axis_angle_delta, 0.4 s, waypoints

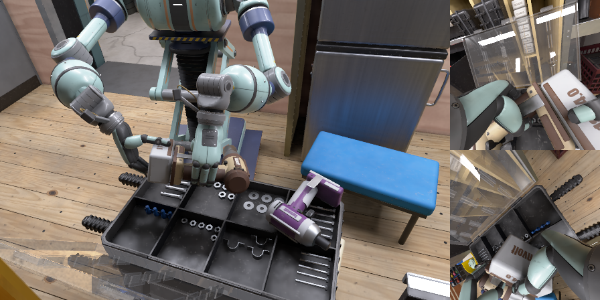R 661 109 742, -9 98 -20, 30 -16 -94, 68, tips 16 8 125, 21 91 127, 4 91 125, -12 91 121. L 682 195 715, -4 -28 -96, -96 -27 12, 9, tips 19 -35 122, 20 -61 124, 5 -58 123, -11 -62 121. Camera 1189 404 1252, -74 -19 -65, -20 98 -6

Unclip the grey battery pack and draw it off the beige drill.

right position: 0.3 -2.4 0.6; rotation: -0.52 0.02 -0.85 0.6; gripper: 5.4; thumb: 0.3 4.6 -1.2; index: 0.0 -1.7 0.1; middle: 0.0 -1.5 -0.2; ring: 0.1 -0.8 0.0
left position: 0.0 0.6 0.5; rotation: 0.56 0.70 0.44 1.0; gripper: 0.0; thumb: 0.1 -3.2 -1.6; index: 0.0 2.1 -0.8; middle: 0.0 0.5 -0.3; ring: -0.1 0.5 -0.2
